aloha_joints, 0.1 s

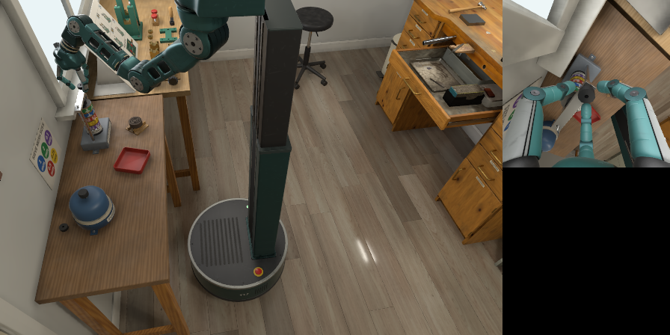R joints 35 43 81 26 -91 146, 562 -279 224, 3 -1 -100, -99 -12 -3, 40, tips 0 -29 152, 25 14 153, -24 14 153. Torso joints 775. Base. Camera 83 871 1048, -10 -63 -77, -99 13 2
[0.616, 0.750, 1.422, 0.460, -1.580, 2.547, 0.27, 0.000, -0.029, 0.152, 0.025, 0.014, 0.153, -0.024, 0.014, 0.153, 0.775, 0.000, 0.000, 0.000]

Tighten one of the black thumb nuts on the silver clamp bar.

[0.656, 0.789, 1.333, 0.655, -1.676, 2.246, 0.27, 0.000, -0.029, 0.152, 0.024, 0.014, 0.153, -0.024, 0.014, 0.152, 0.775, 0.000, 0.000, 0.000]
